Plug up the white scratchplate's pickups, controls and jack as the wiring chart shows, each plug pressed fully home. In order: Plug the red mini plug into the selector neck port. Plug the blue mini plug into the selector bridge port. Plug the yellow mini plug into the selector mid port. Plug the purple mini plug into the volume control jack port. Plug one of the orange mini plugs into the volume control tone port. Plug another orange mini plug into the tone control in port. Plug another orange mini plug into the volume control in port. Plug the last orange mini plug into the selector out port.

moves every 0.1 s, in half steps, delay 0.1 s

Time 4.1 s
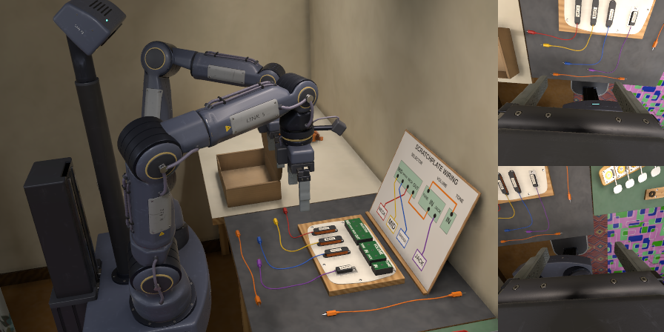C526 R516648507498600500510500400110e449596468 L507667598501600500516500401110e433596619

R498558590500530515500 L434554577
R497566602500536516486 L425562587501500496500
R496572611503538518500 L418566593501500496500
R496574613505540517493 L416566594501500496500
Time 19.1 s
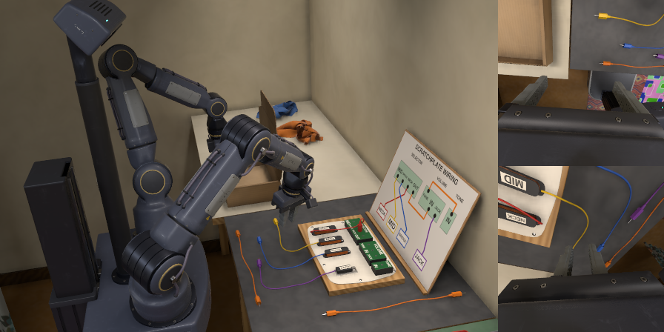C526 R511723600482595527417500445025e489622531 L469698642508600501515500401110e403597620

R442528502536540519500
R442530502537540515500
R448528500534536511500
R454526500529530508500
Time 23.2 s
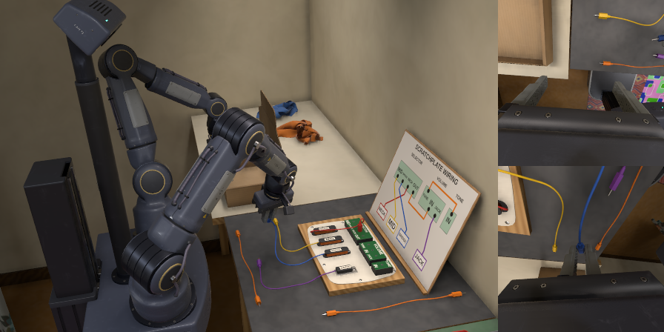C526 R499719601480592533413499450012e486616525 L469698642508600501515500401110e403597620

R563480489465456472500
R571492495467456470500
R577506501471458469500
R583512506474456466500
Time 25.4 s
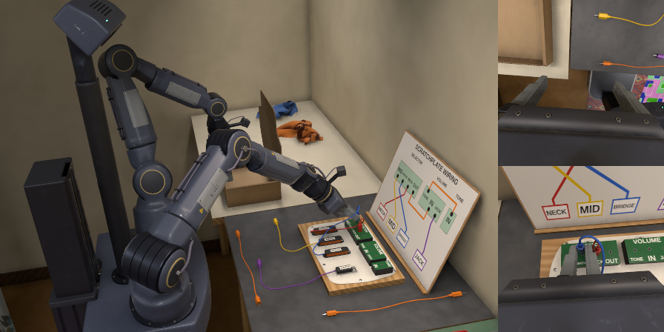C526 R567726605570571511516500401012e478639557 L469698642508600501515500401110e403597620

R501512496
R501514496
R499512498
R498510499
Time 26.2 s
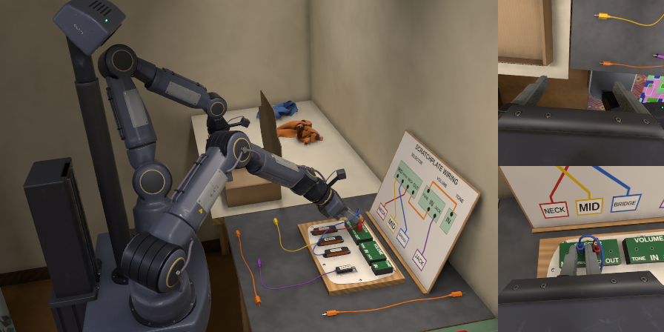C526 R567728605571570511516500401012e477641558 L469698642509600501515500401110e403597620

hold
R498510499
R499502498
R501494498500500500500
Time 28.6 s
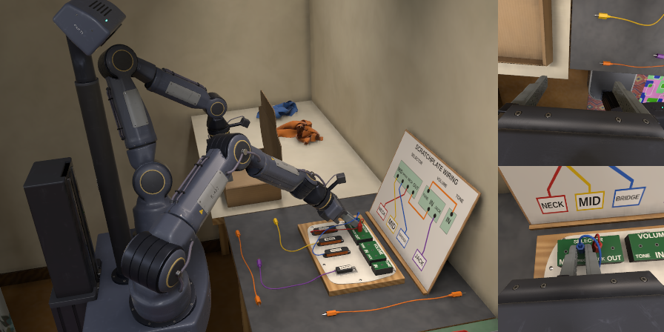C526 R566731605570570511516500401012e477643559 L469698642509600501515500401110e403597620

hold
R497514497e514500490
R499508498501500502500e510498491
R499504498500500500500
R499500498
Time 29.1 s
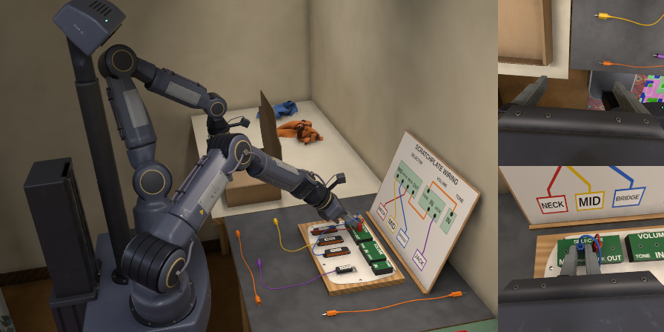C526 R566731605570570511516500401012e478642559 L469698642508600501515500401110e403597620

R499500498500500500500
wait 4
R499498498
hold
hold
R501498498501500498510
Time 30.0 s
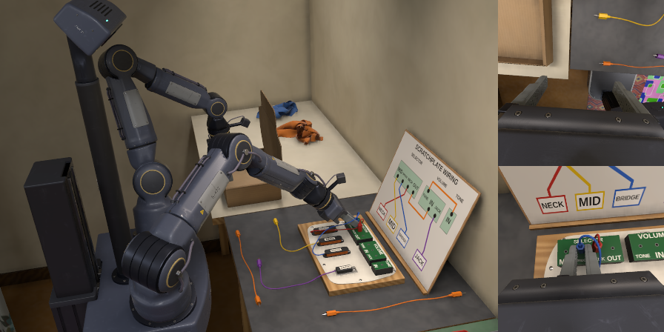C526 R566731605570570511516500401012e478642559 L469698642508600501515500401110e403597620

R501498498501500498506
hold
hold
hold
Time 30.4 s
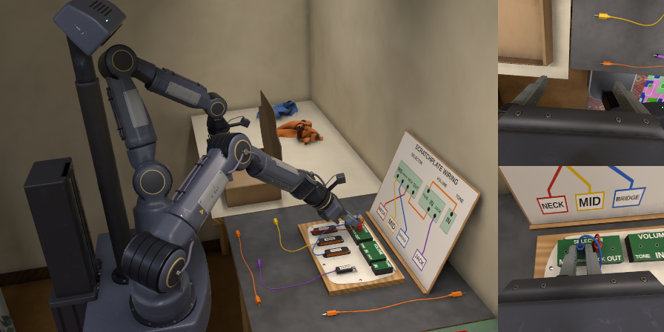C526 R567731605571570512516501401021e478642559 L469698642508600501515500401110e403597620

hold
R491496496
R478484496
R461466494499502502500
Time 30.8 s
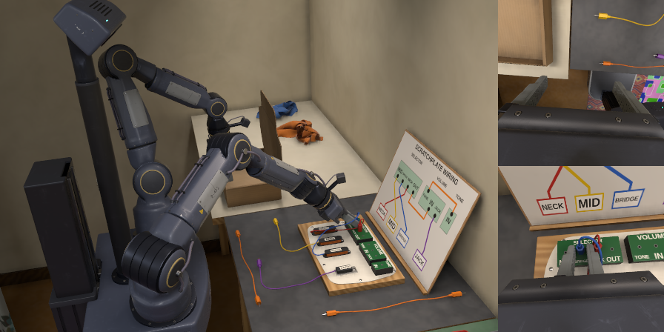C526 R566731605571570512516500401018e477642559 L469698642508600501515500401110e403597620

R445450495499504504500
R441454498497514513500
R444470507499526525500
R452486513498536536503
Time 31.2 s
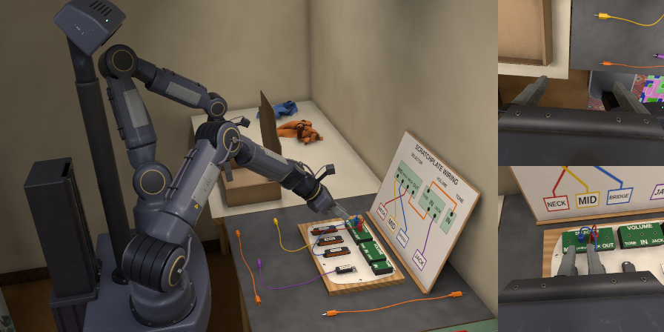C526 R557722604569572508512500401018e471632557 L469698642508600501515500401110e403597620

R453492517501540541500
R453494519504540543504
R453494519507540542500
R455496517509540541500
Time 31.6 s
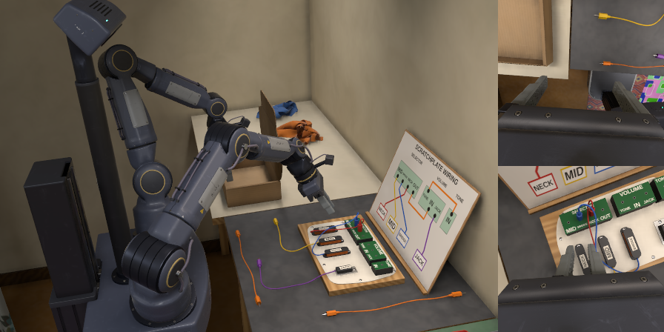C526 R547719608547588493485501401022e478635554 L469698642509600501515500401110e403597620

R455498517511540540500
R455500519515540539500
R455504519518540536500
R455508517520540536503
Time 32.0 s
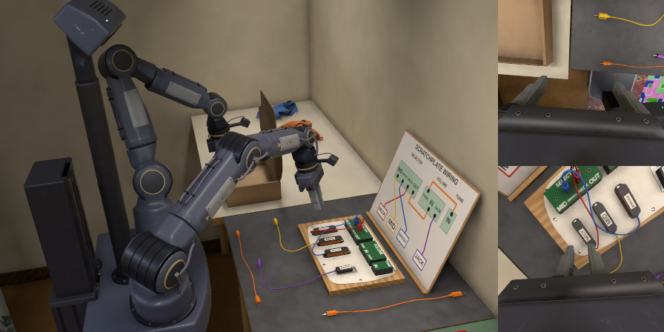C526 R538718612518598492458500409022e484642554 L469698642508600501515500401110e403597620

R455510519522540533500
R455514519526540532500
R453516519529540529500
R455518517531540529500
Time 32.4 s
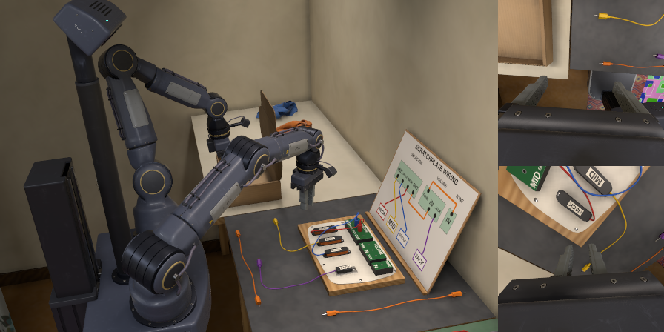C526 R529720616493600506434500425025e488643551 L469698642508600501515500401110e403597620

R453522517532540526500
R455526519534538524500
R453528519535540521500
R455528519536538519500
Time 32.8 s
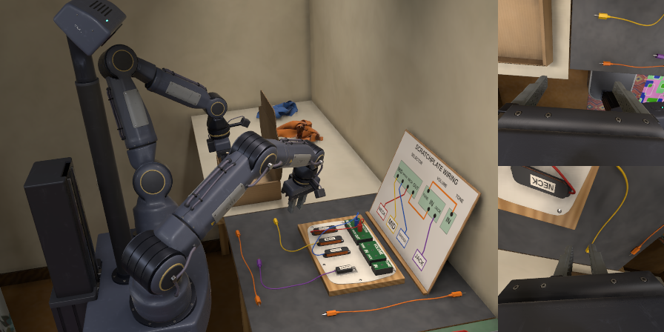C526 R519725620481593532415500447025e493637542 L469698642508600501515500401110e403597620

R455530517535538515500
R463528515532534512500
R468524511529528508500
R473520508524522506500
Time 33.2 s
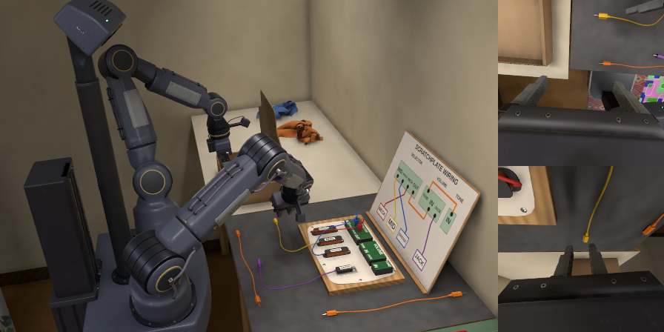C526 R511730624483580558404500471025e499636532 L469698642508600501515500401110e403597620

R481514505518516503500
R488508503509510502500
R496504501504504501500
hold
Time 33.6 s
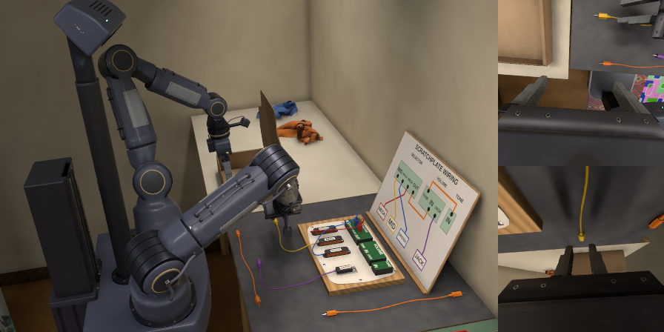C526 R507733626489571569401500484025e504641527 L469698642508600501515500401110e403597620

hold
hold
R496516514
R492530531
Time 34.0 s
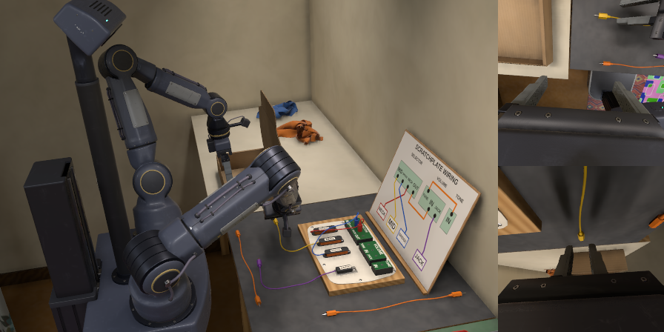C526 R507733626489570570401500484025e504641526 L469698642508600501515500401110e403597620

R490540538
R493538535499502498500
R496532522
R495522512500500500500
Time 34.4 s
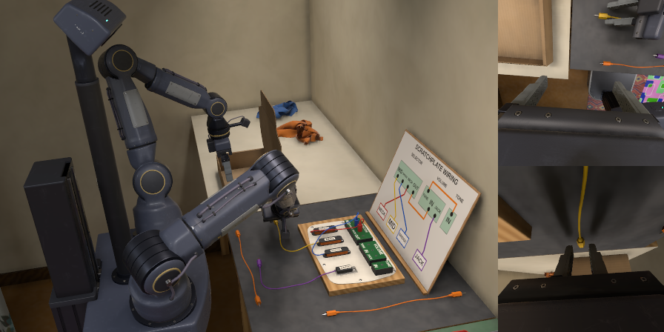C526 R506740633489571570401500484025e504647534 L469698642508600501515500401110e403597620

R499512502
hold
hold
R499502498500500500475
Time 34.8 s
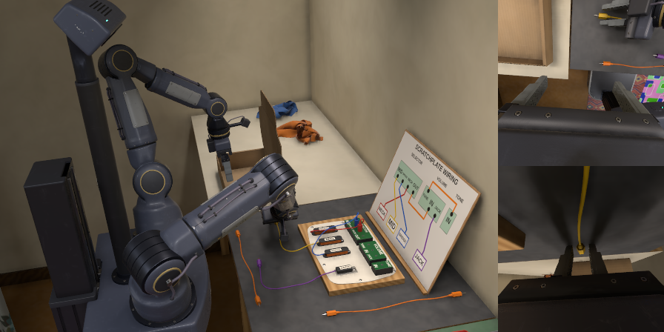C526 R505743635489571570401500484025e504650535 L469698642508600501515500401110e403597620

hold
hold
hold
hold
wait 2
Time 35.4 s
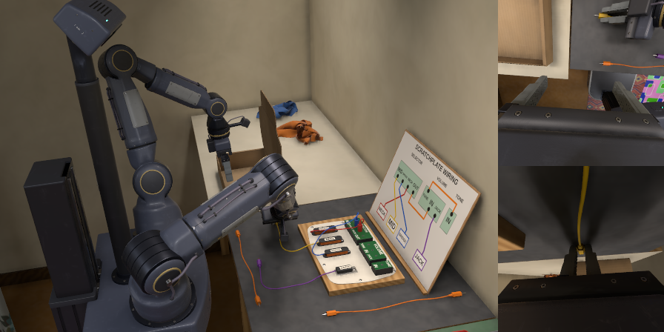C526 R505743635489571570401500484012e504650535 L469698642508600501515500401110e403597620

hold
R499482498
R501462496498498499500
R504446486489488497500
R510440476478478494500e458434514
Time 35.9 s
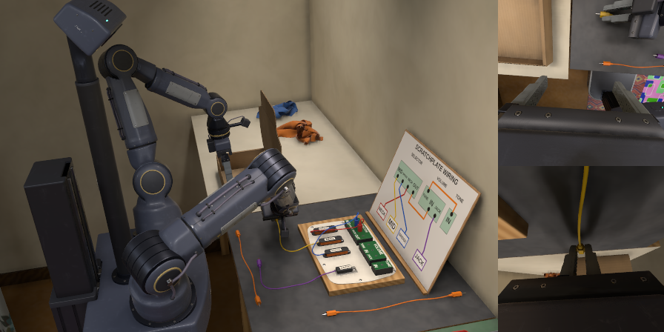C526 R505738634488572569401500483012e502647535 L469698642508600501515500401110e403597620

R518434466468468490500e450436520
R520434459463462487500
R525432456460458484500
R529438456460458482500
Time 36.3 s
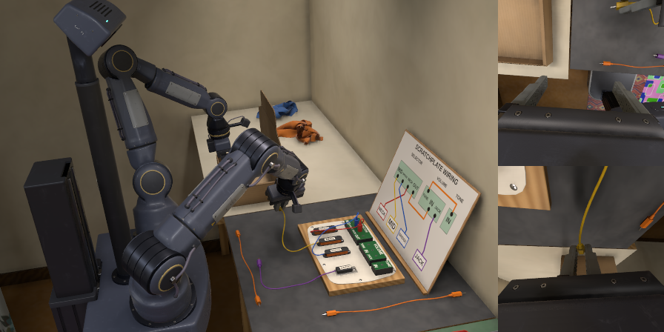C526 R509725627480586548408501461012e493634538 L469698642508600501515500401110e402597620

R533452462461458478500
R538466466464458475500
R544480471467458472500
R551492475469458471500
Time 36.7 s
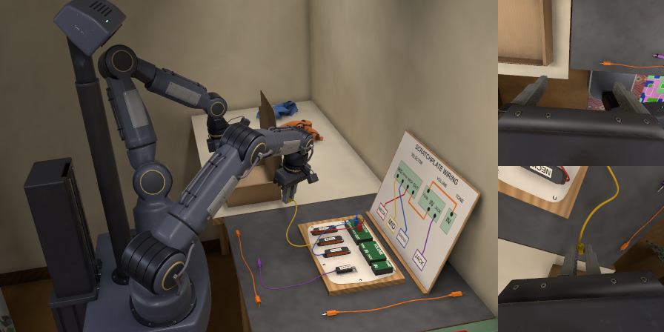C526 R516715620485597518424501435012e487633545 L469698642508600501515500401110e402597620

R557504480471458469500
R562510483472458466500
R562514485475458463500
R564514484479458462500
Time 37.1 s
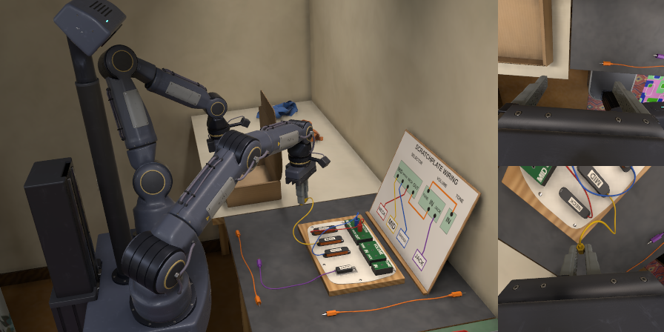C526 R528716616505600496446500416012e483640553 L469698642508600501515500401110e402597620

R564516484483458461500
R564514484487460460500
R564514484490458457500
R564514484493458458500
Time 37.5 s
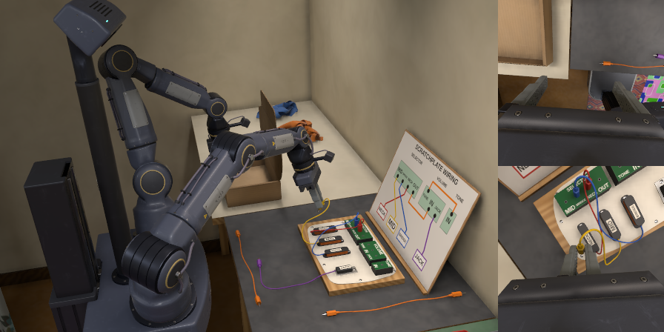C526 R542719613535593490473500404012e480642557 L469698642508600501515500401110e402597620

R565516486494460458500
R566518492497462461500
R564520499501466466500
R561522504503470472500
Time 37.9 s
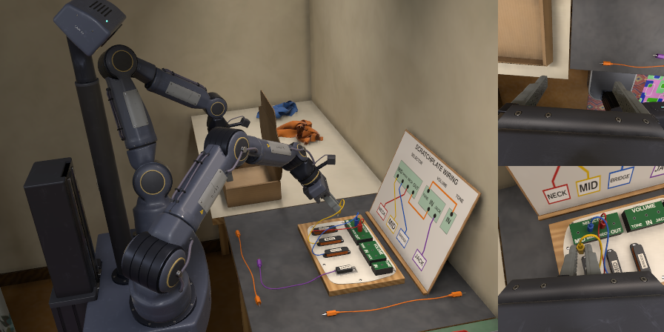C526 R556722611561579500502499400012e476638557 L469698642508600501515500401110e402597620

R549516505504478478500
R535514505502486485500
R517508501502494491500
R506502500501498498500
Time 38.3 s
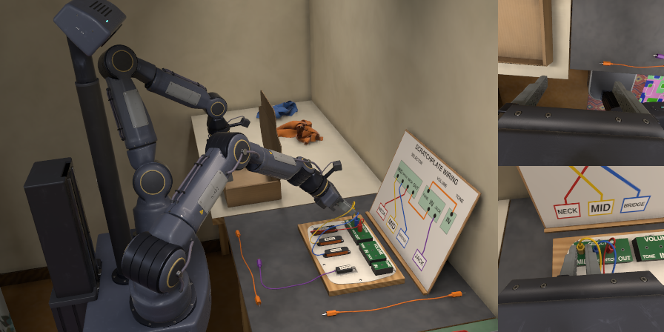C526 R565725612570570510516499401012e477642559 L469698642508600501515500401110e402597620

R499500498
hold
hold
hold
R499508498
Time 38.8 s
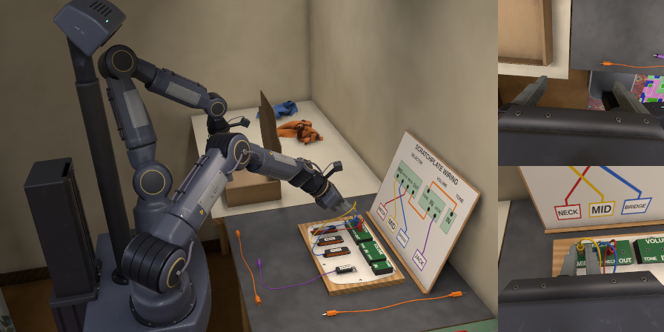C526 R565725612571570511516500401012e477642559 L469698642508600501515500401110e402597620

R499514498
R499516498502500499500
R499512498
R499510498
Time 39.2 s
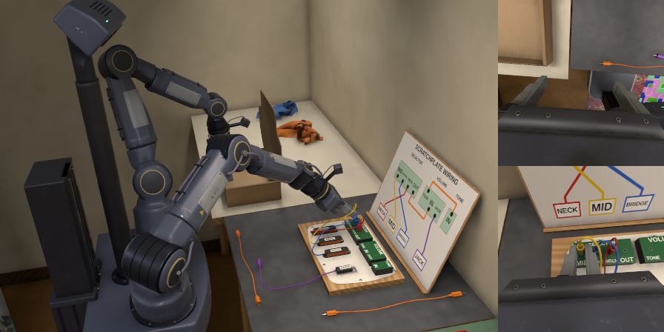C526 R566727612571570512516500401012e477643560 L469698642508600501515500401110e402597620

R498510499
R498510499499500502500
R498510499
hold
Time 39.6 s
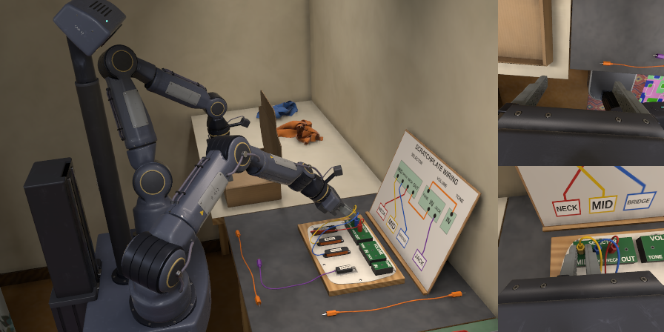C526 R566728612570570511516500401012e477644560 L469698642509600501515500401110e402597620

R499508498
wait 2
R498510499
R497516497
R495522497501500502500
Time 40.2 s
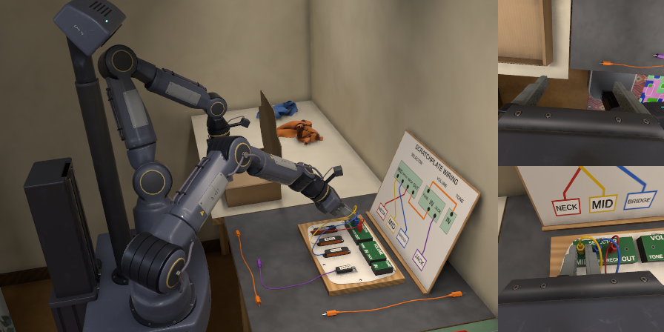C526 R565729612570570511516500401012e477645560 L469698642508600501515500401110e402597620

R495522497499500504500
R495522497
R495524497
hold
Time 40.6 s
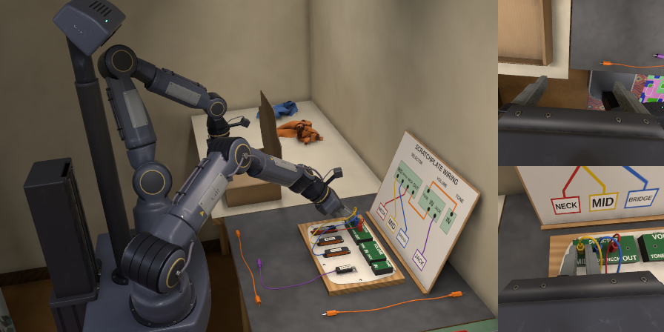C526 R565730612570570511516500401012e477646561 L469698642509600501515500401110e402597620

R495516497
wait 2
R495512497501500502500
R498506499
R499502498500500500500
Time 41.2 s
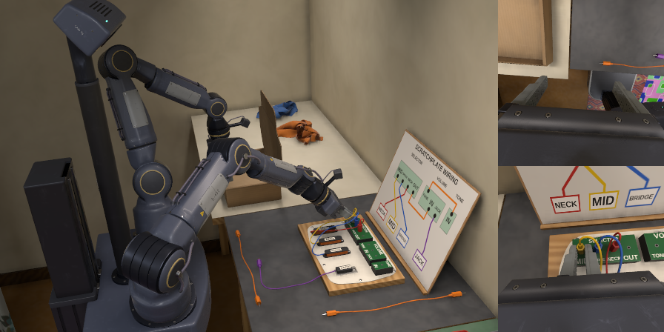C526 R565731612571570511516500401012e477646561 L469698642508600501515500401110e402597620

R499500498
R499498498501500498500
hold
hold
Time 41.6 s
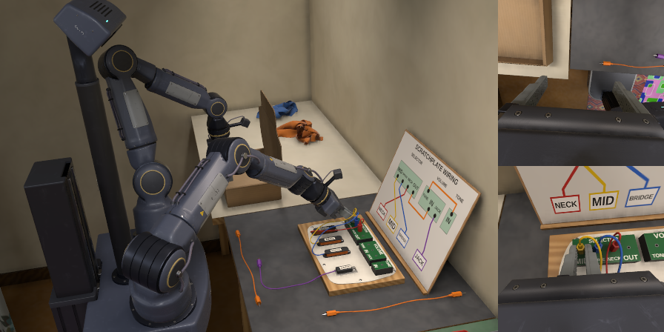C526 R565731612571569512516500401012e477646561 L469698642508600501515500401110e402597620

R500498500500500500510
R500498500500500500506
hold
hold
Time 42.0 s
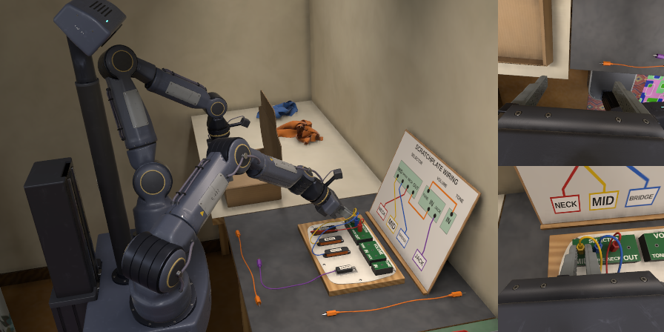C526 R565731612571570511516500401012e477646561 L469698642508600501515500401110e402597620

hold
hold
R497500497
R484490496
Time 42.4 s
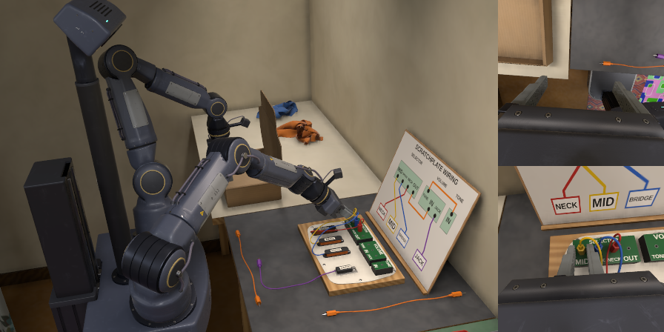C526 R566731612571570512516500401018e477646561 L469698642508600501515500401110e402597620

R471474494
R451458489499502502500
R438452480498510509500e470434481
R432462473500522521500e491440469
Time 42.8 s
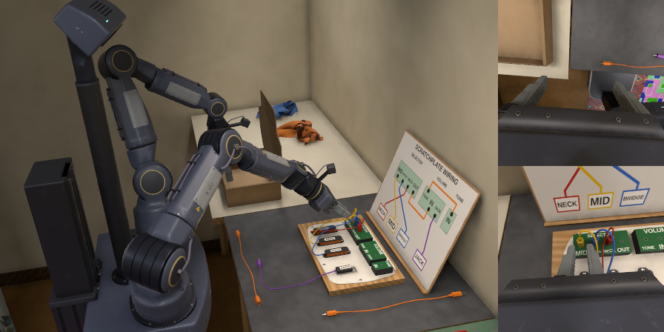C526 R559724611570570511515500401018e472640561 L469698642508600501515500401110e402597620

R437480468499534534503
R442494462499542540500
R442494462501542541504
R439494461506544542500
